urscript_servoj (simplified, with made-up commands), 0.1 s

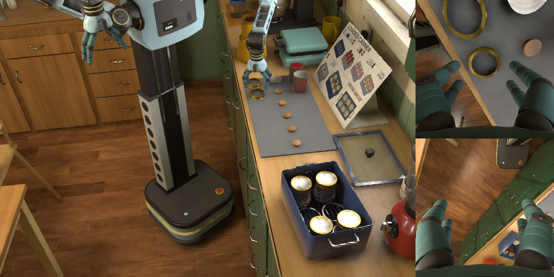R joints 40 134 -13 119 -44 101 102, 264 -394 1410, 0 0 -100, 0 100 0, 112, tips 19 -66 131, 19 66 131, -19 66 131, -19 -66 131. L joints 40 76 -80 130 -126 69 93, 297 266 978, 0 0 -100, 83 55 0, 76, tips 19 46 131, 19 -46 131, -19 -45 131, -19 46 131. Torso joints 905. Base. Camera 1479 -903 2081, -62 45 -65, 64 77 -8
right: servoj([0.7061, 2.3369, -0.2276, 2.0731, -0.7649, 1.7643, 1.7853])
right: rq_move(0)
right: set_thumb([0.019, -0.066, 0.131])
right: set_index([0.019, 0.066, 0.131])
right: set_middle([-0.019, 0.066, 0.131])
right: set_ring([-0.019, -0.066, 0.131])
left: servoj([0.6995, 1.3185, -1.4021, 2.2620, -2.1972, 1.2046, 1.6304])
left: rq_move(82)
left: set_thumb([0.019, 0.046, 0.131])
left: set_index([0.019, -0.046, 0.131])
left: set_middle([-0.019, -0.045, 0.131])
left: set_ring([-0.019, 0.046, 0.131])
set_torso([0.905])
set_base([0.000, 0.000, 0.0000])

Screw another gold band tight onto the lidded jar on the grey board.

left: servoj([0.6933, 1.3134, -1.4060, 2.2503, -2.2038, 1.1945, 1.6280])
left: rq_move(81)
left: set_index([0.019, -0.047, 0.131])
left: set_middle([-0.019, -0.046, 0.131])
left: set_ring([-0.019, 0.047, 0.131])
set_base([0.000, 0.000, -0.0001])
